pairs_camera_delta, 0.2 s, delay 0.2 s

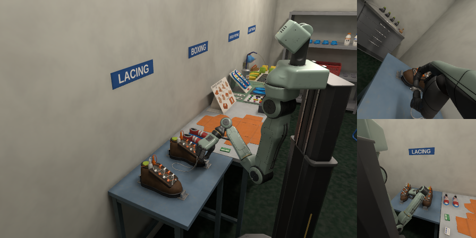R 137 246 1492, -30 89 35, -74 1 -68, 0, tips 22 44 128, 32 66 130, 8 54 77, -13 51 68. Base. Camera 1002, -1 -90 -43

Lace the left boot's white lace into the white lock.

position x=+16 y=-87 z=-55 rotation rx=-9.3 ry=-0.4 rz=+11.3 thumb thumb_x=+2 thumb_y=+12 thumb_z=-6 index index_x=-5 index_y=-12 index_z=-8 middle middle_x=+0 middle_y=+0 middle_z=+0 ring ring_x=+0 ring_y=+0 ring_z=+0 | base forward=+0 left=+0 turn_left=+0.0
